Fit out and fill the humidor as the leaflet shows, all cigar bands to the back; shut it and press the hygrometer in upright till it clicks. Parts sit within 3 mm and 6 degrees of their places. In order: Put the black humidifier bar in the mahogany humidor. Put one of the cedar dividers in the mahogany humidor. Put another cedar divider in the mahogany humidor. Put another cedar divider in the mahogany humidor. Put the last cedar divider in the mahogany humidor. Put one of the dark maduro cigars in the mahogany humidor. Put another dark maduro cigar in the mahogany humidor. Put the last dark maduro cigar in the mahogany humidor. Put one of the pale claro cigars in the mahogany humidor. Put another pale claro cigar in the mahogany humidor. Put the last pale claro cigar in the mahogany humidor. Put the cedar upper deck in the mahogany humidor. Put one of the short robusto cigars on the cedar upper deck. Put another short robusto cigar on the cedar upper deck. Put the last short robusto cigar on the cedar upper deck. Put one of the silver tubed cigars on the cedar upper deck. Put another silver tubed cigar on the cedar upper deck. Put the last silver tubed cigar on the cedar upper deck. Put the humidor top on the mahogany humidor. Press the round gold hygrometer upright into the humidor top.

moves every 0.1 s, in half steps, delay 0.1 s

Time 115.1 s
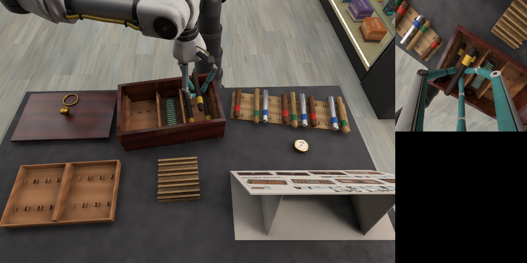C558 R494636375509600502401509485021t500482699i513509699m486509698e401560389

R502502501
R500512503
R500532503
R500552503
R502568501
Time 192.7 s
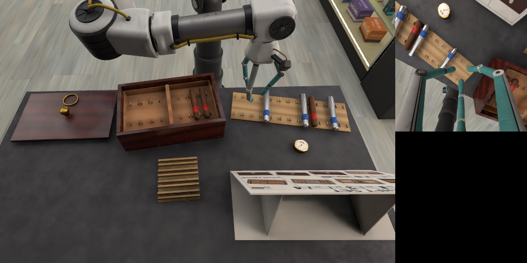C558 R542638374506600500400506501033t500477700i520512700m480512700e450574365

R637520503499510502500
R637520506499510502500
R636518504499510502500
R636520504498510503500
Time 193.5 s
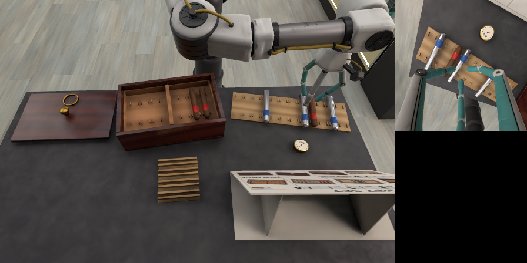C558 R587647374500600500401500513033t500477700i520512700m480512700e498577369

R510534502498504499500
hold
R499504502
hold
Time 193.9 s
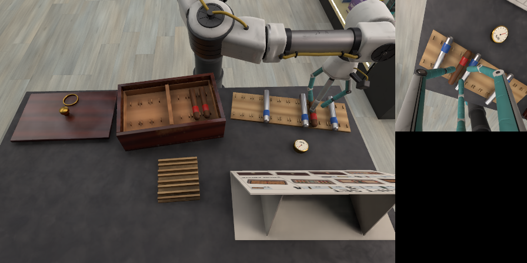C558 R592654374500600499401500516033t500477700i520512700m480512700e503580371

hold
R502504504
R500510503
R499522504
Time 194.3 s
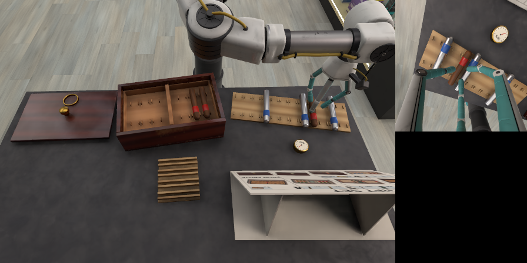C558 R592654374500600499401500516033t500477700i520512700m480512700e503580371

R500530503502500501500
R500536503
R500534503
R500526503
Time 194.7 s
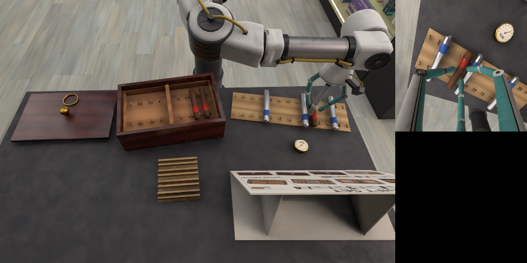C558 R592660374500600500401500516033t500477700i520512700m480512700e503582372

R500516503
R500508503
hold
hold
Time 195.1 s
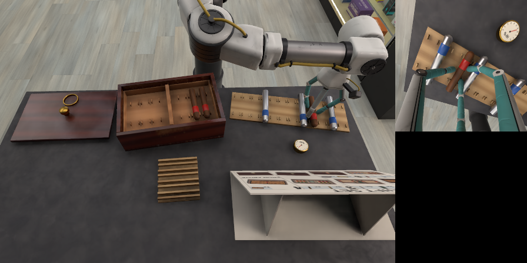C558 R592663375500600500401499516033t500477700i520511699m480511699e503584373

Rt500503500i498499500m502499500
Rt500502499i497499499m503499499
Rt500504499i495497499m505497499
Rt500504499i495497499m505497499
hold
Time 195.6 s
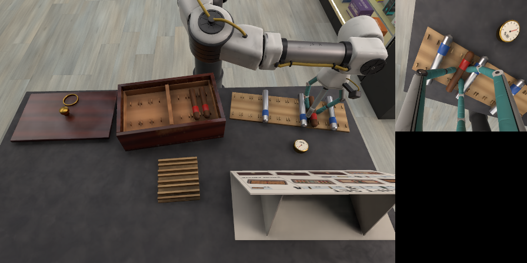C558 R592663375500600500401500516028t500479699i518510699m483510699e503584373

hold
Rt500504499m502497499
hold
Ri498497499m502497499
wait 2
R500478503
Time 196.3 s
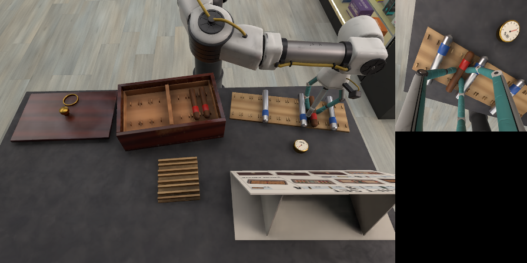C558 R592663375500600500401500516024t500480699i515510699m485510699e503584373

R496458502
R477432501500498497500
R450422502500494497500
R414430501500492497500
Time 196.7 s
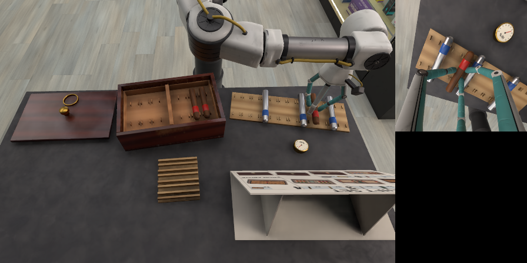C558 R591656374500600500401500515024t500480699i515509699m485510699e499580370

R387444502501490498500
R368462501500490500500
R362466502501488498500
R362470502500488500500
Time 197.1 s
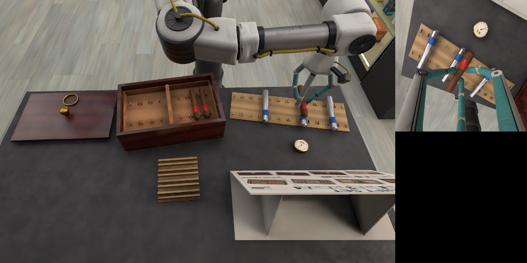C558 R572647374502600499401502510024t500480699i515509699m485510699e479578364

R361470503502490501500
R362470502502490501500i499497500m501496500
R362470502500490500500
R362468502501490498500
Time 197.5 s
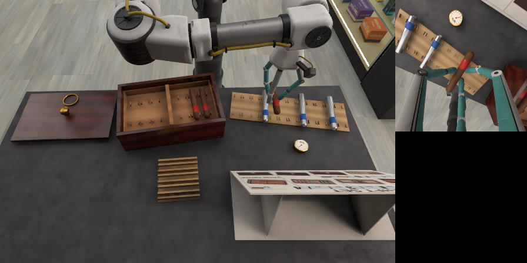C558 R552643374503600500400503504024t500480699i515509699m485509699e461575363

R362468502501490498500
R362470502503490500500
R365470501500490500500
R364470503500490500500
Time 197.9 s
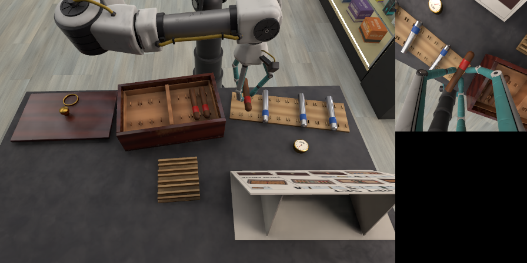C558 R528638373505600500400505498024t500480699i515509699m485509699e437571368

R362468502500490500500
R362468502501490498500
R364472500501490498500
R365480501501490498500
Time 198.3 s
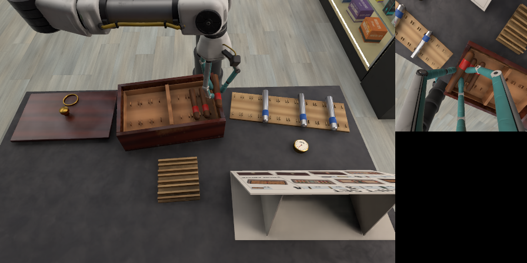C558 R505633373506600500400506493024t500480699i515509699m485509699e413563379

R375492501501490498500
R410516503500490500500
R452532503
R486532502502496501500
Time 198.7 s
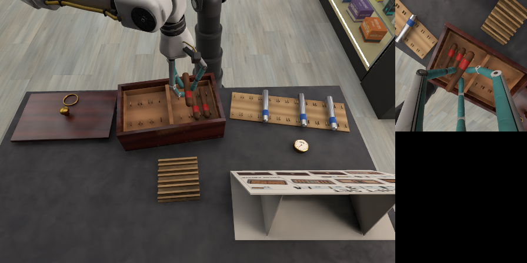C558 R484631373507600501401507487024t500480699i515509699m485509699e394554396

hold
hold
hold
hold
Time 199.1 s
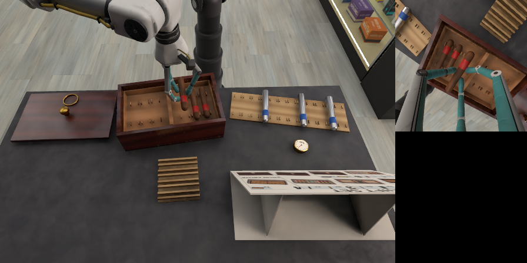C558 R482636373507600502401507485024t500480699i515509699m485509699e393554397

hold
R500510503
R499524504
R499544504497498500500
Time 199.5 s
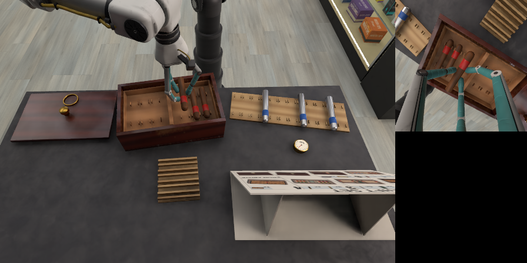C558 R482637373507600502401507485024t500480699i515509699m485509699e393554397

R499554504
R500554503
R500546503
R500534503
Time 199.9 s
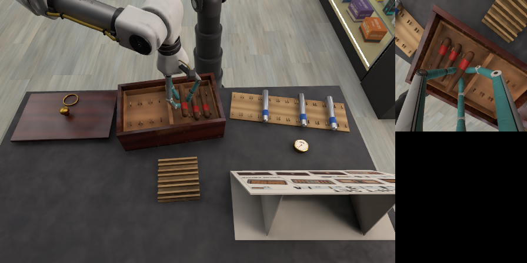C558 R482645373507600501401507484024t500480699i515509699m485509699e393555396

R502522504
R500510503
hold
hold
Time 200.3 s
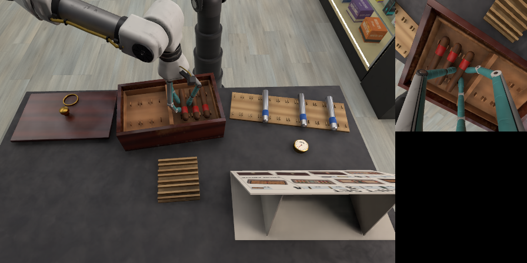C558 R482650373507600501401507484024t500480699i515509699m485509699e394556396

hold
Rt500502500i500497500m501498499
Rt500501500i500499500m500499500
Rt500499500i500501500m499500500
Ri501501500m498501501
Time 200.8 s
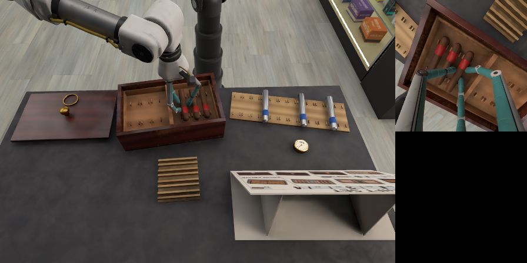C558 R482650373507600501401507484025t500479699i516509699m485509699e394556396

Rt500498500i502501500m498501500
Ri503501500m498501500
hold
Ri503501500m497502500
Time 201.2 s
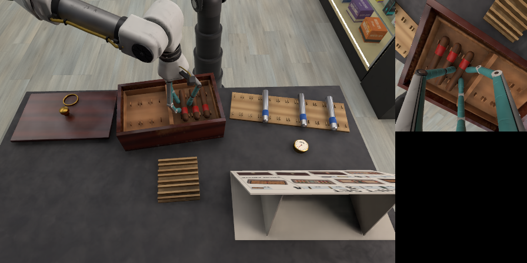C558 R482650373507600501401507484029t500477699i517510699m483510700e394556396

hold
Rm498501500
hold
hold
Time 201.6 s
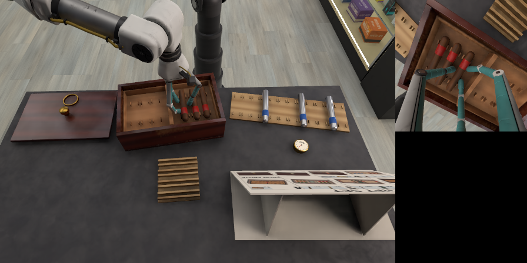C558 R482650373507600501401507484033t500477699i520512699m480512700e394556396

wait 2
R502480504t500499500
R502458504
R505424503500502500500
R512402504499506502500
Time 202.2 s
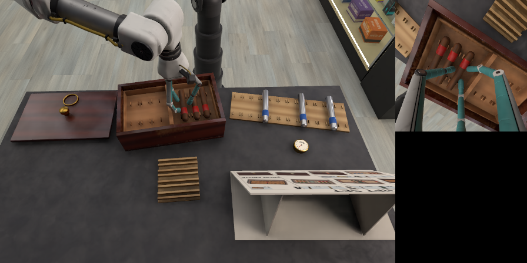C558 R482647373507600501401507484034t500476699i520512699m480512700e394556396

R546408508500510503500
R584436512500514503500e563526434
R618472516500516503500
R633494515499516504500
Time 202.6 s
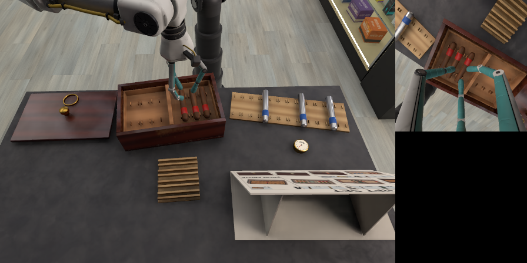C558 R487633374506600500401506489034t500476699i520512699m480512700e397557392

R636506519499514504500
R636512519499514504500
R636514519500514503500
R636514519499514502500
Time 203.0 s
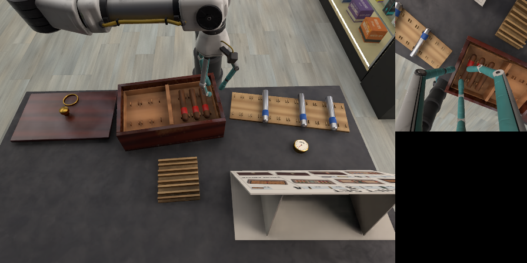C558 R509633376504600500400504498034t500476699i520511699m480512700e419565375

R636514519499512502500
R636514519499512502500
R632520517499514502500
R627530518499516502500
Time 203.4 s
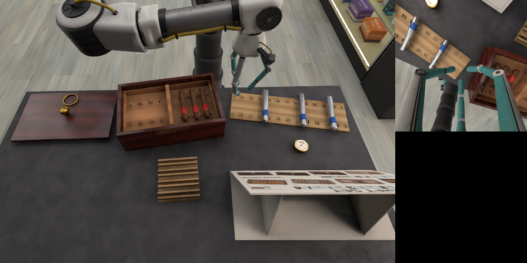C558 R535637379502600500400502506034t500476699i520511699m480512700e450574365

R603556513499514502500
R574578513499512502500e570536505
R541582507499508502500
R518568505498506499500
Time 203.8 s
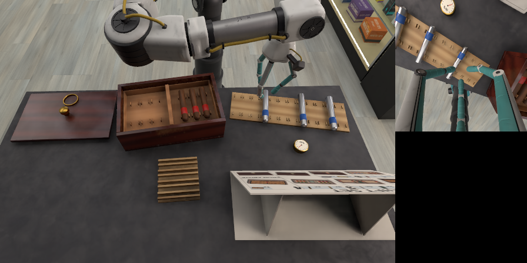C558 R551644381500600500401500514034t500476699i520511699m480512700e464578364

R505540503
hold
R499502502
R500500503500500500500
